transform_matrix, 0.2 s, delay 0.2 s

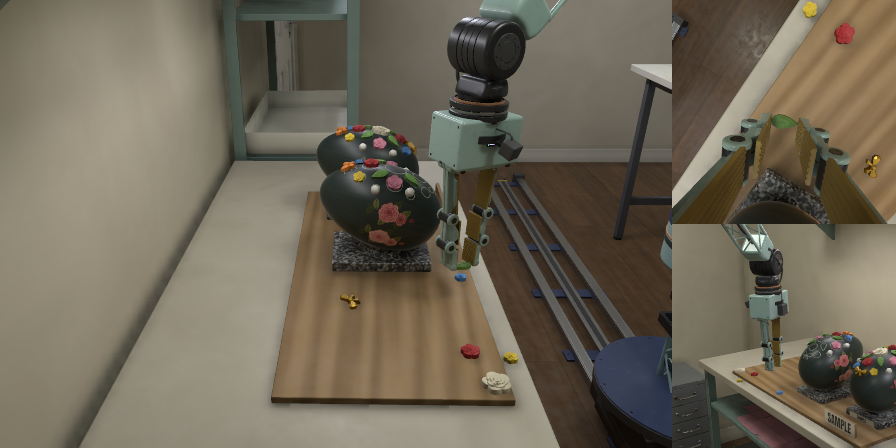R 788 504 964, 3 3 -100, 88 47 4, 33. Base. Camera 966 1412 1446, 3 -90 -43, -100 -3 -1
matrix: -0.474 0.880 0.033 0.788 0.880 0.473 0.029 0.504 0.010 0.043 -0.999 0.964; gripper: 0.033
base: 0.000 0.000 0.000

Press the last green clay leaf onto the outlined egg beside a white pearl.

matrix: 0.044 0.995 0.095 0.790 0.995 -0.052 0.080 0.480 0.084 0.091 -0.992 1.012; gripper: 0.028
